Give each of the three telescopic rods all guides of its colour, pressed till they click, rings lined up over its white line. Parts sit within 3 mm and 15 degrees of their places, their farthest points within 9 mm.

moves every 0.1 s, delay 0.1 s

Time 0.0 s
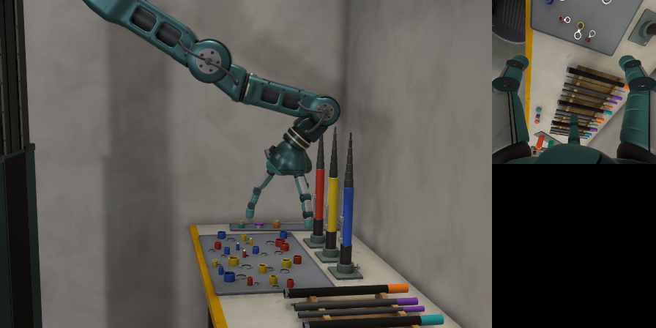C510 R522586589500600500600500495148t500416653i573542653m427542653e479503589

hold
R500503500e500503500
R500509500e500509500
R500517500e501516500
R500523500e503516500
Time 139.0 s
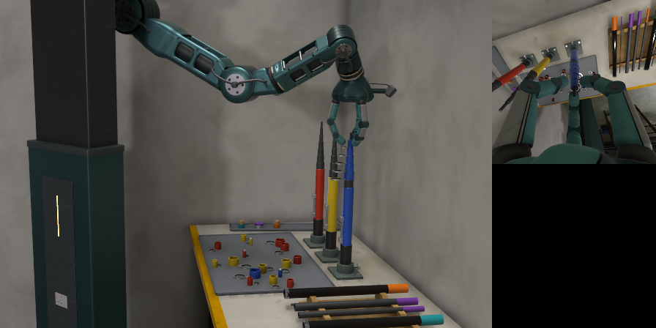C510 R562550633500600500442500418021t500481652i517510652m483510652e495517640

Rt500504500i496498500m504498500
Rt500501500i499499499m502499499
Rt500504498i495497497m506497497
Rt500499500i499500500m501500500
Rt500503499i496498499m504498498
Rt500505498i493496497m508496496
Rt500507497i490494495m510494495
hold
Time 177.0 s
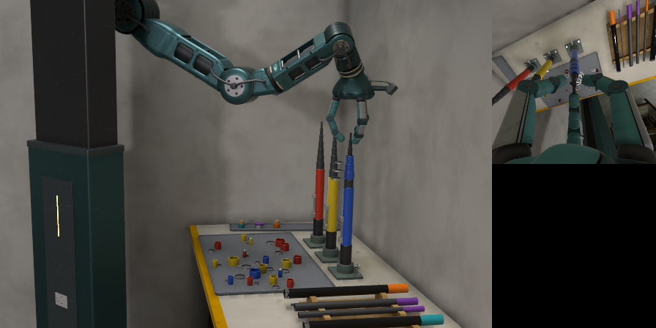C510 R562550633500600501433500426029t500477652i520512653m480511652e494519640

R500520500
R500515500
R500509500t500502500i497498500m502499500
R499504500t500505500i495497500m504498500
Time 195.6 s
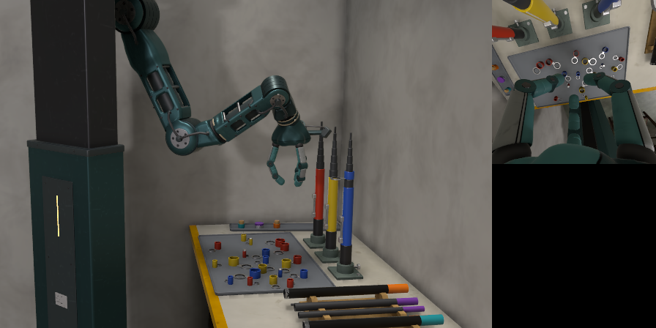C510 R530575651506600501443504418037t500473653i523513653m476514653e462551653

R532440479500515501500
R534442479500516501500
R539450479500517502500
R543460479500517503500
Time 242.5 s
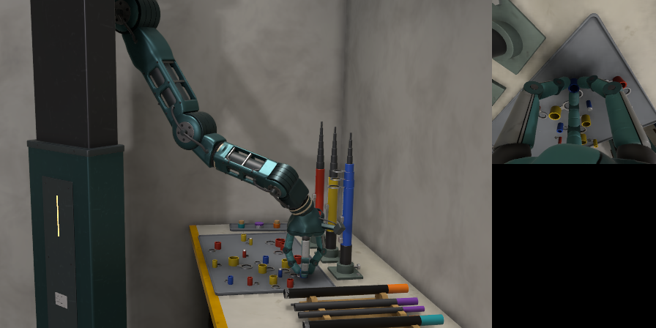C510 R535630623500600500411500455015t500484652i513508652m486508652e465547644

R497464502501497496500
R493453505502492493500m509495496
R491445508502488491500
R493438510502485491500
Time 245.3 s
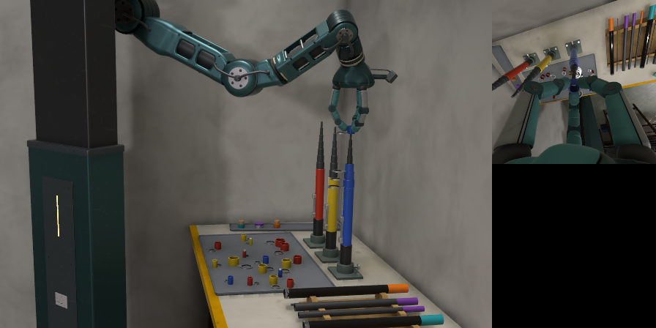C510 R562543633500600500442500418014t500485652i513507652m486508652e496514639

R499528500i497498499m502498499
R499523500t500502500i498499499m502498499
R500517500t500501500m502498499
R500513500m502498499
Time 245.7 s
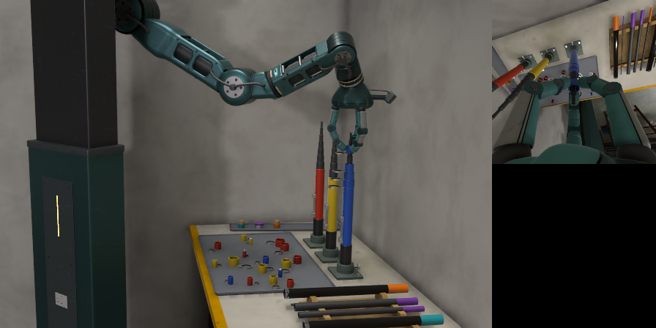C510 R562555633500600500442500419015t500484652i513508652m486508652e494519640

R500511501i498499499m501499499
R500507501t500501500i499500500m500499500
R500504500t500499500i501500500m499500500
R500501500i501501500m499501500
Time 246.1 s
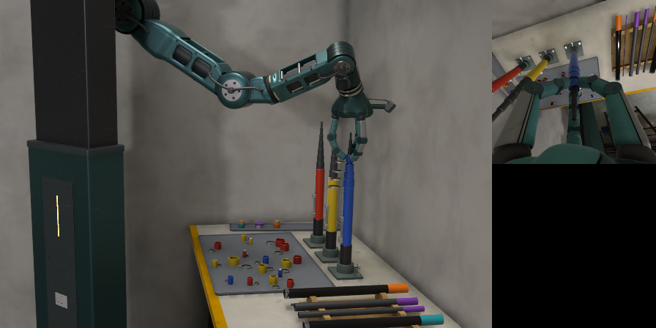C510 R562559633500600500442500418016t500484652i514508652m485508652e493521640

R500498500t500498500i502501500m498501500
R500493500t500497500i503501500m498501500
R500489500t500496500i504502500m497502500
R500490500t500496500
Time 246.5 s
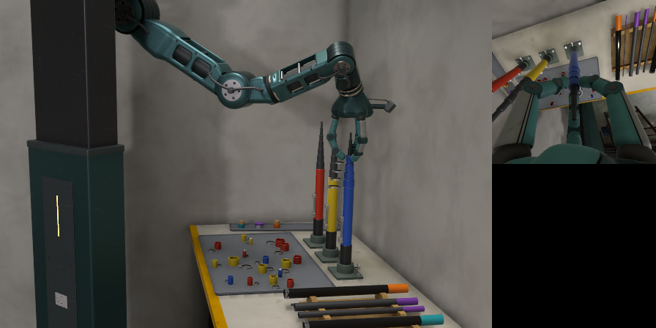C510 R562559633500600500442500418020t500482653i516509652m484509652e493521640

R500494500t500504500i497499500m502499500
R500497500
R500498501
Rt500505500i496497500m504498500
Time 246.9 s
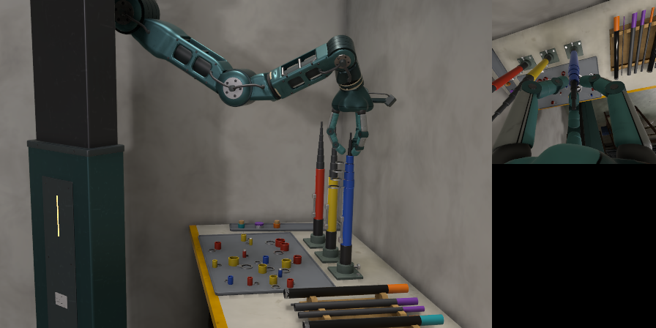C510 R562556633500600500442500418020t500482653i516509652m484509652e494519640

R500499500t500505500i496498500
Rt500505500i496498500m503498500
Rt500505500i496497500m504498500
Rt500501500i496497500
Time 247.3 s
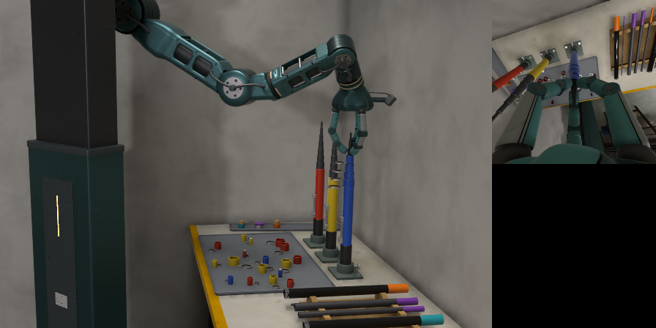C510 R562555633500600500442500418010t500488653i512507653m487507652e494519640

Rt500500499i500500499m501499500
R499503500t500504498i497498498m502499499
R499505500
R500508500
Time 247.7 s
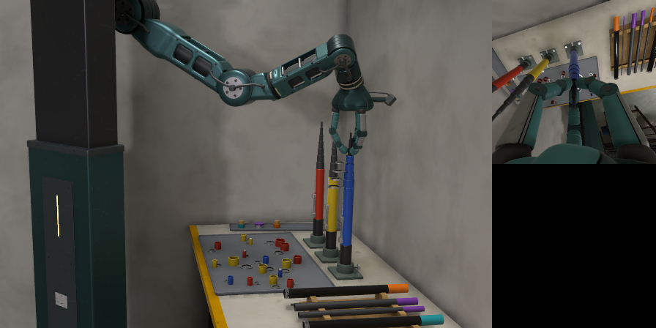C510 R562555633500600500442500418008t500488653i511506653m488507653e494519640

R499511500t500503499m502499499
R499514500
R499519500
R499521500
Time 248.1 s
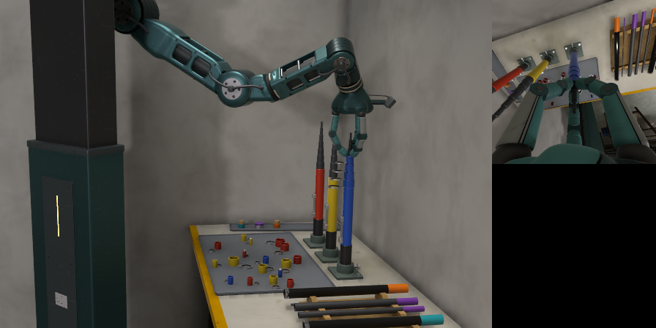C510 R563557633501600500442501418007t500489653i510506652m488507652e493520640

R499523500
R499523500
hold
hold
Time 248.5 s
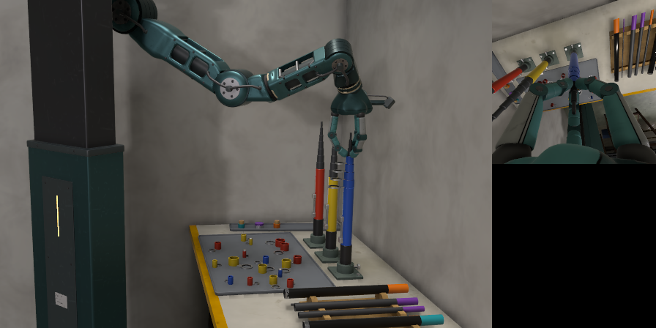C510 R563557633503600500442501418007t500489653i510506651m488507651e493520640

R499504500t500504498i496498499m504498499
R499486500t500505498i495497498m505497498
R500466500t500502499i498499499m501499499
R497452500500500499500t500499500i500500499m499501500
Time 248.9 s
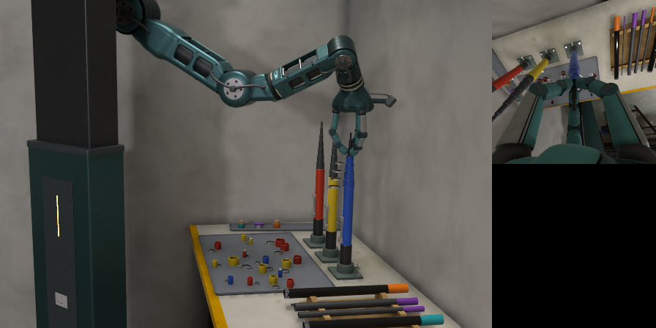C510 R563554633499600500442500418007t500489653i510506652m488507652e493520640

R486461502498500494500i503501500m499501499
R475481504496500490500t500492500i506503500m495503500
R468505506494500489500t500491500i508505501m492504501
R465522508494500490500t500492500m494503501
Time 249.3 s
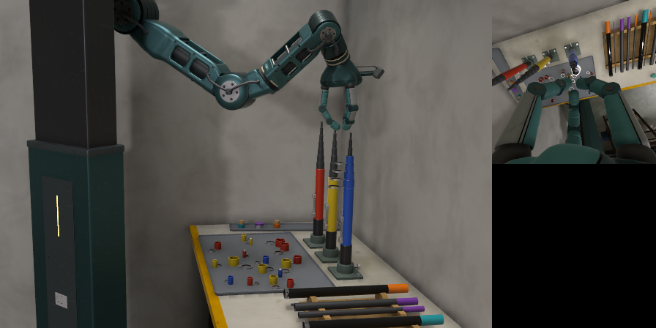C510 R556541634511599496442503418013t500485652i512507651m486508651e492522640

R461537510495501493500m497501501
R459547511497502496500
R461552512499502499500
R465555512501503502500
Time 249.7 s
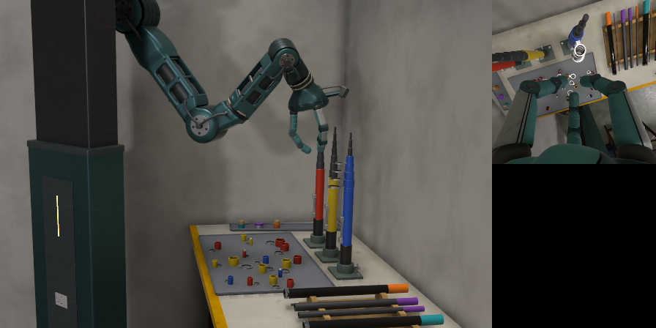C510 R539558638520597489441503419025t500479653i518510652m482511652e473543647

R469558512503504505500
R471560512504505507500
R473560511504506507500
R473560511505506507500
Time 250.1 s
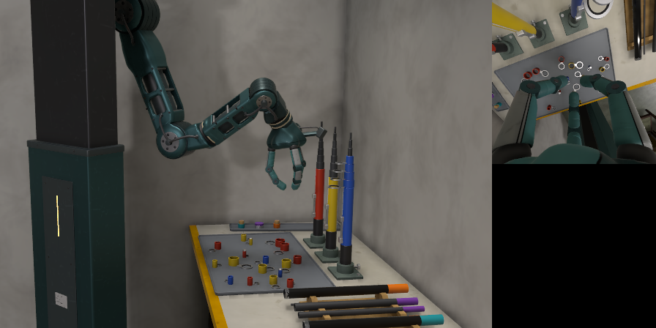C510 R526583643512599492436502424025t500479653i518510652m482511652e454555654

R475559510505506506500
R478558509504506505500
R482552507503506505500
R487543505502504504500
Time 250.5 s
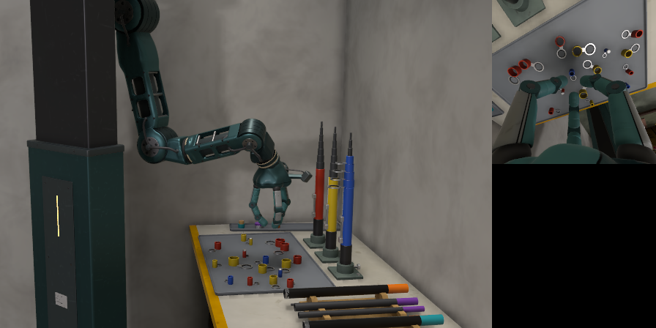C510 R515609648502600498429501430025t500479653i518510652m482511652e441559659

R493531503501502501500
R497521501
R499511500
R500505500500500500500
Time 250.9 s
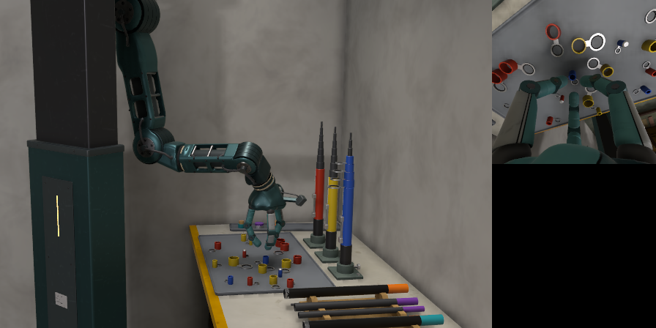C510 R512621649500600500427500432025t500479653i518510652m482511652e437559660

hold
R501500500
hold
hold
R500504502500501500500
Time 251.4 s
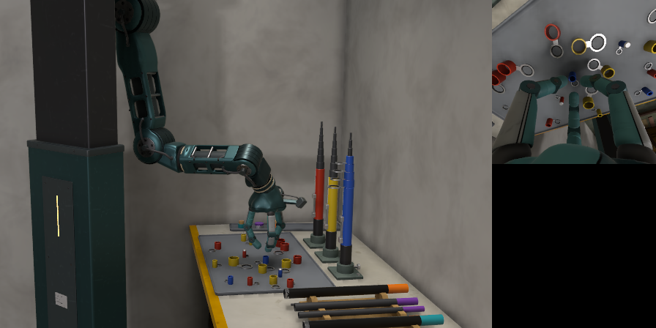C510 R512622649500600500427500432025t500479653i518510652m482511652e438559660

R500508503
R499514502500501500500
R500518501t500503500i498499500m502499500
R500516500t500506500i496498500m504498500
